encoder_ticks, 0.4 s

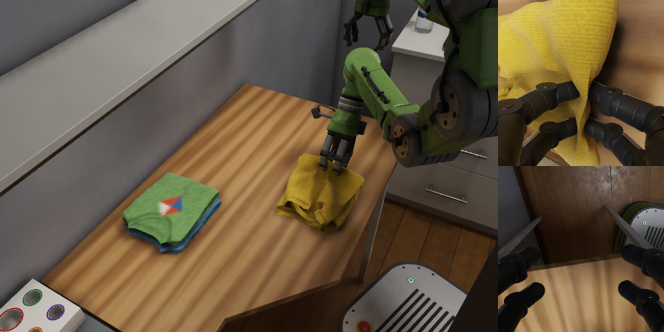R joints 4 -1 55 58 124 148 -74, 527 -216 181, -2 7 -100, -98 -18 0, 69, tips 18 -43 146, 18 42 147, -18 42 147, -18 -43 147. L joints -31 -25 48 68 102 146 -104, 328 140 44, -15 46 -88, 26 -84 -48, 0, tips 18 8 144, 18 -7 143, -18 -8 143, -18 9 143. Torso joints 785. Base. Camera -162 801 802, 57 -46 -68, -65 -75 -4
2098,2036,2671,2709,3455,3735,1208,69,18,-43,146,18,42,147,-18,42,147,-18,-43,147,1692,1759,2595,2819,3204,3709,868,0,18,8,144,18,-7,143,-18,-8,143,-18,9,143,785,0,0,2048

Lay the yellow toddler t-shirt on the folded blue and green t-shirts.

2111,2042,2675,2691,3479,3754,1178,69,18,-43,146,18,43,147,-18,43,147,-18,-43,147,1706,1714,2651,2848,3193,3736,825,0,18,-17,128,18,28,118,-18,28,118,-18,-28,118,785,0,0,2048
